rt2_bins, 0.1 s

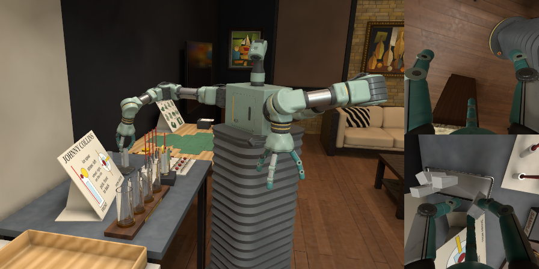R 511 -487 146, 10 -24 -97, -37 89 -26, 35, tips 0 -31 147, 20 10 149, -20 10 150. L 320 438 272, 0 0 -100, 0 -100 0, 142, tips 0 82 147, 71 -41 147, -71 -41 147. Base. Camera 1048 1115 670, -52 -81 -26, -84 54 1

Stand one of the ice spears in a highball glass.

0 127 143 137 128 128 132 219 128 128 128 128 128 128 128 128 128 128 128 128 128 128 128 0 128 128 128 128 128 128 128 128 128 128 128 128
